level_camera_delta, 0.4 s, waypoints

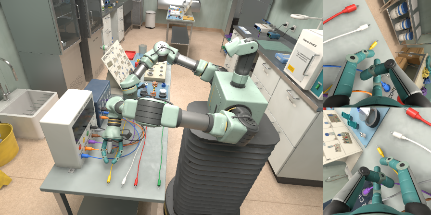R -148 693 1069, -5 73 68, 4 69 -73, 24, tips 0 28 102, 14 8 146, -14 8 147. L -175 691 553, -4 72 -69, -4 -69 -72, 24, tips 0 -29 103, 14 -8 147, -14 -8 147. Base. Camera 1614, 4 58 81, 100 -7 0

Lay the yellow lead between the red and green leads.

R502530505501508499500t500500500i500500500m500500500 L502530496500491500501t500500500i500500500m500500500
